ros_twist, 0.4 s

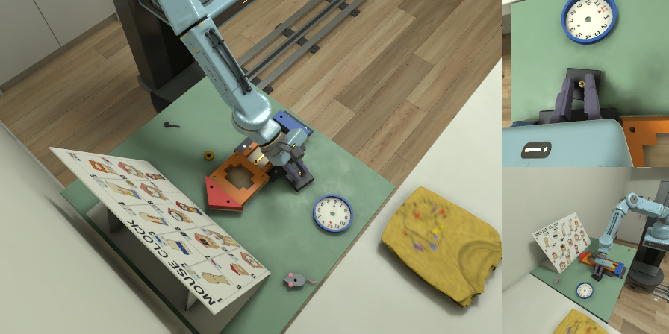R 742 -295 797, 76 5 -64, 7 -100 1, 18. Base. Camera 917 -676 1610, -30 35 -89, 74 67 1

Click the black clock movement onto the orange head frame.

twist: {linear: {x: -0.001, y: 0.001, z: -0.007}, angular: {x: 0.00, y: 0.00, z: 0.00}}
gripper: {position: 0.018}
cmd_vel: {linear: {x: 0.000, y: 0.000}, angular: {z: 0.000}}
